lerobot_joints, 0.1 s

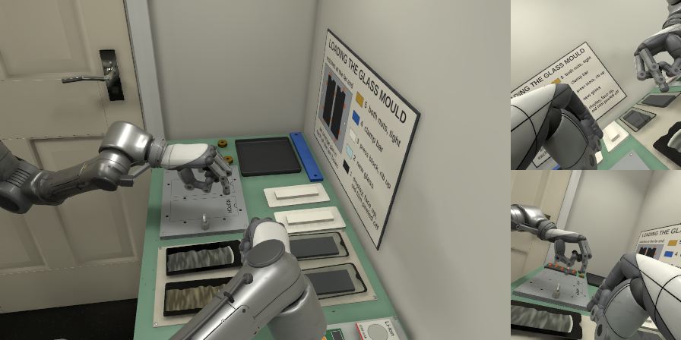R joints 47 30 -38 76 117 -60 -50, 651 -5 72, -23 59 -77, 24 80 54, 0, tips 22 47 87, 19 51 134, 7 47 80, -11 44 72. L joints 5 12 -22 120 -9 -49 21, 624 151 87, 59 -13 -80, -78 18 -60, 0, tips 22 -47 87, 18 -56 133, 7 -47 81, -11 -44 72. Torso joints 722. Base. Camera 581 -498 611, 14 80 -58, 99 -15 2
{"right_j1.pos": 47.4, "right_j2.pos": 30.5, "right_j3.pos": -37.7, "right_j4.pos": 75.9, "right_j5.pos": 116.7, "right_j6.pos": -60.3, "right_j7.pos": -50.3, "right_grip.pos": 0, "right_thumb_x.pos": 22.4, "right_thumb_y.pos": 47.3, "right_thumb_z.pos": 86.7, "right_index_x.pos": 19.1, "right_index_y.pos": 51.1, "right_index_z.pos": 134.4, "right_middle_x.pos": 6.6, "right_middle_y.pos": 46.9, "right_middle_z.pos": 80.4, "right_ring_x.pos": -10.8, "right_ring_y.pos": 43.7, "right_ring_z.pos": 71.6, "left_j1.pos": 5.5, "left_j2.pos": 11.6, "left_j3.pos": -22.4, "left_j4.pos": 120.4, "left_j5.pos": -8.8, "left_j6.pos": -48.9, "left_j7.pos": 20.7, "left_grip.pos": 0, "left_thumb_x.pos": 22.4, "left_thumb_y.pos": -47.2, "left_thumb_z.pos": 87.0, "left_index_x.pos": 18.2, "left_index_y.pos": -55.9, "left_index_z.pos": 133.2, "left_middle_x.pos": 6.5, "left_middle_y.pos": -47.0, "left_middle_z.pos": 80.7, "left_ring_x.pos": -10.7, "left_ring_y.pos": -43.6, "left_ring_z.pos": 71.6, "t1.pos": 722.3, "forward.pos": 0.0, "left.pos": 0.0, "turn_left.pos": 0.0}

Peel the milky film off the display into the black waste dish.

{"right_j1.pos": 47.4, "right_j2.pos": 30.5, "right_j3.pos": -37.8, "right_j4.pos": 75.9, "right_j5.pos": 116.7, "right_j6.pos": -60.3, "right_j7.pos": -50.3, "right_grip.pos": 0, "right_thumb_x.pos": 22.6, "right_thumb_y.pos": 47.9, "right_thumb_z.pos": 86.9, "right_index_x.pos": 18.7, "right_index_y.pos": 51.8, "right_index_z.pos": 134.2, "right_middle_x.pos": 6.5, "right_middle_y.pos": 46.7, "right_middle_z.pos": 80.4, "right_ring_x.pos": -10.8, "right_ring_y.pos": 43.3, "right_ring_z.pos": 71.7, "left_j1.pos": 7.0, "left_j2.pos": 11.0, "left_j3.pos": -30.7, "left_j4.pos": 117.4, "left_j5.pos": -19.1, "left_j6.pos": -49.3, "left_j7.pos": 30.6, "left_grip.pos": 0, "left_thumb_x.pos": 22.2, "left_thumb_y.pos": -47.3, "left_thumb_z.pos": 86.9, "left_index_x.pos": 17.3, "left_index_y.pos": -56.7, "left_index_z.pos": 133.8, "left_middle_x.pos": 6.5, "left_middle_y.pos": -46.7, "left_middle_z.pos": 81.4, "left_ring_x.pos": -10.8, "left_ring_y.pos": -43.3, "left_ring_z.pos": 71.7, "t1.pos": 722.4, "forward.pos": 0.0, "left.pos": 0.1, "turn_left.pos": 0.0}
